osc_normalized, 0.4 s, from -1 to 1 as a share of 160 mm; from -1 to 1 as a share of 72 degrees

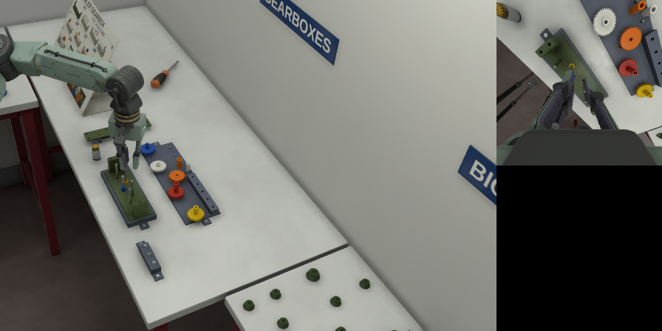R 633 -167 912, 0 0 -100, 52 -86 0, 18. Base. Camera -121 -1043 1921, 63 41 -66, 61 -78 9

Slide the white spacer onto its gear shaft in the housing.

[0.202, -0.072, -0.013, -0.001, 0.000, -0.231, 0.70, 0.000, 0.000, 0.000]
